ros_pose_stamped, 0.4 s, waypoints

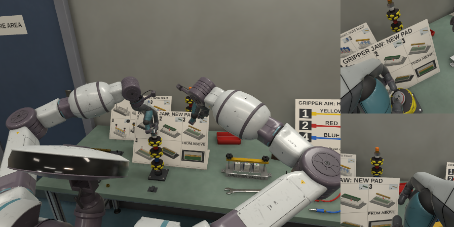R 774 -187 305, 15 34 -93, 92 -40 1, 16, tips 24 33 133, 26 83 135, 9 54 93. L 732 17 250, -29 -17 -94, -96 2 29, 16, tips 24 -33 133, 26 -84 136, 9 -54 92. Base. Camera -213 -333 798, 88 24 -41, 23 -97 -6
right_pose: {position: {x: 0.7745, y: -0.1872, z: 0.3049}, orientation: {x: -0.821, y: -0.538, z: -0.160, w: 0.100}}
right_gripper: {position: 0.0156}
right_thumb: {thumb_x: 0.0241, thumb_y: 0.0327, thumb_z: 0.1332}
right_index: {index_x: 0.0258, index_y: 0.0833, index_z: 0.1350}
right_middle: {middle_x: 0.0089, middle_y: 0.0542, middle_z: 0.0929}
left_pose: {position: {x: 0.7323, y: 0.0174, z: 0.2500}, orientation: {x: 0.697, y: -0.696, z: -0.043, w: 0.167}}
left_gripper: {position: 0.0157}
left_thumb: {thumb_x: 0.0242, thumb_y: -0.0331, thumb_z: 0.1331}
left_index: {index_x: 0.0258, index_y: -0.0841, index_z: 0.1356}
left_middle: {middle_x: 0.0088, middle_y: -0.0544, middle_z: 0.0918}
base: {forward: 0.0000, left: 0.0000, turn_left: 0.000}

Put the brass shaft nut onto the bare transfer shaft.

right_pose: {position: {x: 0.7747, y: -0.1867, z: 0.3049}, orientation: {x: -0.821, y: -0.538, z: -0.160, w: 0.100}}
right_gripper: {position: 0.0155}
right_thumb: {thumb_x: 0.0240, thumb_y: 0.0327, thumb_z: 0.1332}
right_middle: {middle_x: 0.0089, middle_y: 0.0543, middle_z: 0.0925}
left_pose: {position: {x: 0.7285, y: 0.0947, z: 0.2711}, orientation: {x: 0.722, y: -0.672, z: -0.023, w: 0.164}}
left_gripper: {position: 0.0156}
left_thumb: {thumb_x: 0.0243, thumb_y: -0.0328, thumb_z: 0.1328}
left_index: {index_x: 0.0258, index_y: -0.0831, index_z: 0.1356}
left_middle: {middle_x: 0.0088, middle_y: -0.0542, middle_z: 0.0921}
